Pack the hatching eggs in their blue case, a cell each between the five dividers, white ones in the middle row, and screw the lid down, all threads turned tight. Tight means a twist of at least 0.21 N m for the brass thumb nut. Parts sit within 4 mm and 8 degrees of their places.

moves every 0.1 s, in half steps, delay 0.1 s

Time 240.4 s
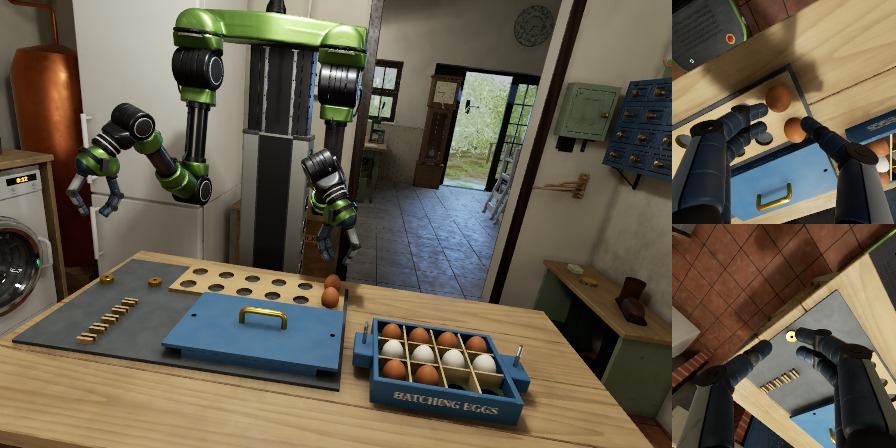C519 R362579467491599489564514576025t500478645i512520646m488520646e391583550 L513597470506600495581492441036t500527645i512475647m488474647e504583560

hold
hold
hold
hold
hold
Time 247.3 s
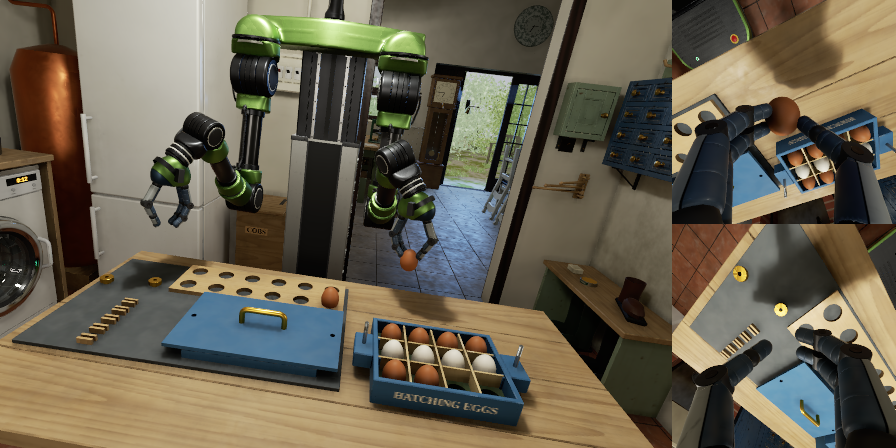C519 R407579462491599489563514576025t500478645i512520646m488520646e435583545 L558584459506600497583494445027t500523645i512479646m488478647e546583538

L520506365498476500500
L525506352498472500500
L526506346498470500500
L527506344498470500500
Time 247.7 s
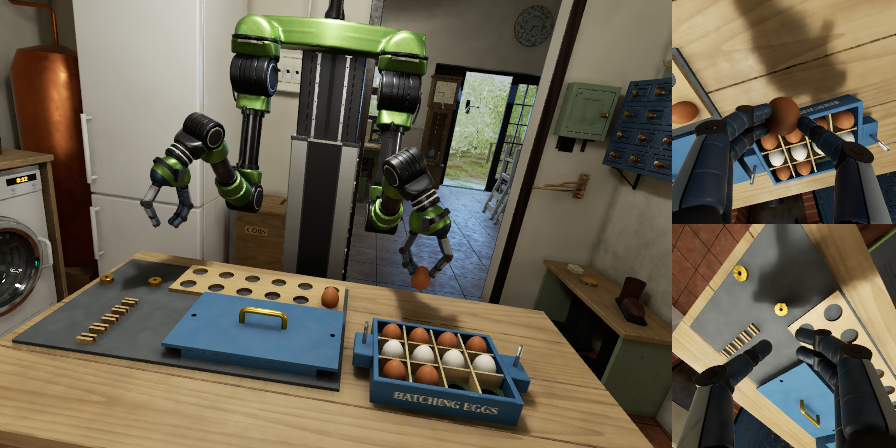C519 R407579461491599489563514576025t500478645i512520646m488520646e435583545 L562585436506600498591494458027t500523645i512479646m488478647e546579516

L527506344498470500500
L527508344498470500500
L525508344498470500500
L524510346498472500500
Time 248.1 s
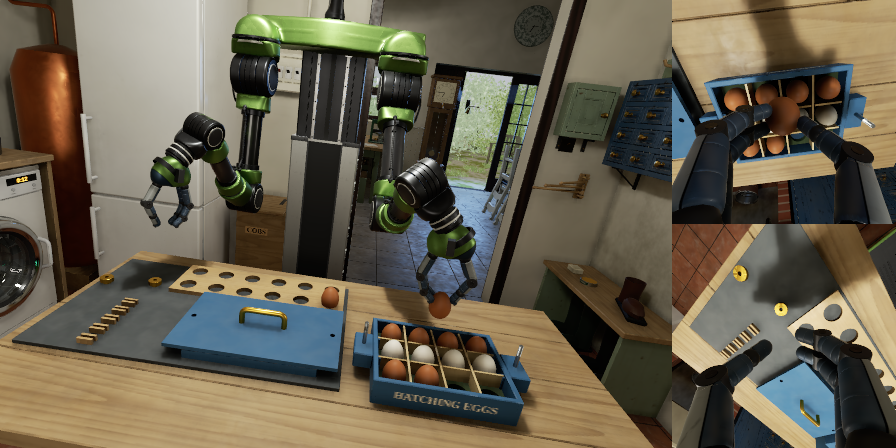C519 R407579462491599489563514576025t500478645i512520646m488520646e435583546 L566587409506600500596494475027t500523645i512479646m488478647e546568493

L524516360496474499500
L520526380496478499500
L514540419496484499500
L507546456
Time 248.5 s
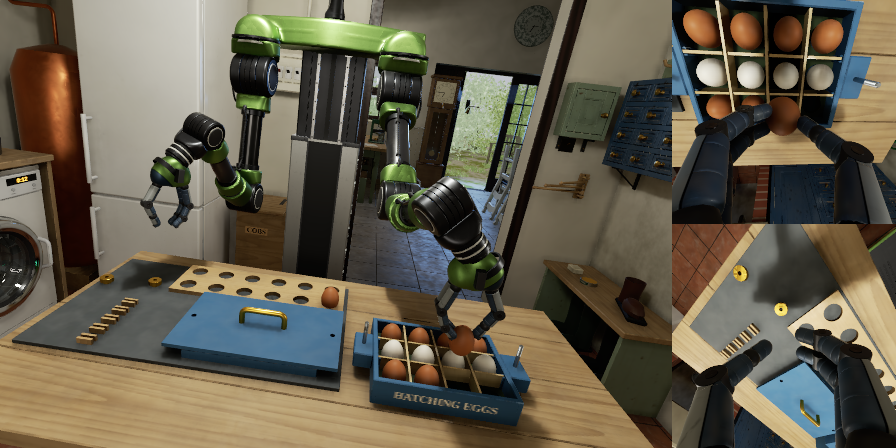C519 R407579461491599489563514576025t500478645i512520646m488520646e435583546 L570591388507600500599493488027t500523645i512479646m488478647e548553476

L503538484498496500500
hold
hold
hold
